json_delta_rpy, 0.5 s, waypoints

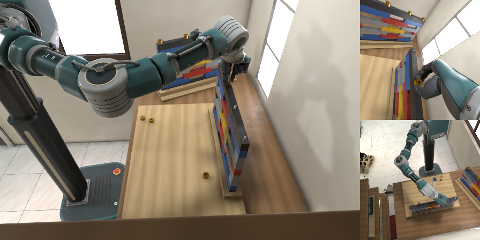R 675 -183 298, -2 -2 -100, 62 79 -2, 14, tips 15 33 123, 23 62 125, 6 62 124, -10 40 61, -21 39 56. Base. Camera 417 -797 743, 11 71 -70, 99 -17 -2

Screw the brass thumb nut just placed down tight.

{"arm": {"position": {"x": 0.3, "y": 2.0, "z": 0.0}, "rotation": {"roll": 0.2, "pitch": -0.4, "yaw": -52.8}, "grip": 0.00, "thumb": {"thumb_x": 0.7, "thumb_y": 14.8, "thumb_z": -4.7}, "index": {"index_x": -0.3, "index_y": -8.6, "index_z": -2.7}, "middle": {"middle_x": 0.0, "middle_y": -8.1, "middle_z": -2.8}, "ring": {"ring_x": 0.1, "ring_y": 1.0, "ring_z": -4.0}, "little": {"little_x": -0.3, "little_y": 1.3, "little_z": -4.2}}, "base": {"forward": -0.6, "left": -0.2, "turn_left": 0.0}}
